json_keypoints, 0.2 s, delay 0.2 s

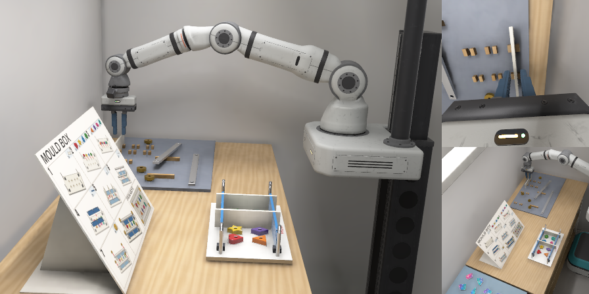R 794 -102 78, 0 0 -100, 100 0 0, 18. Base. Camera 431 1720 537, 1 -96 -27, -100 -2 4
{"arm": {"points": [794.6, -102.4, 198.1, 774.9, -102.2, 78.2, 813.2, -102.1, 78.0]}, "base": [0.0, 0.0, 0.000]}

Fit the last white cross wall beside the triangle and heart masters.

{"arm": {"points": [794.2, -96.8, 173.0, 774.6, -96.7, 53.1, 812.9, -96.5, 52.9]}, "base": [0.2, 0.0, 0.000]}
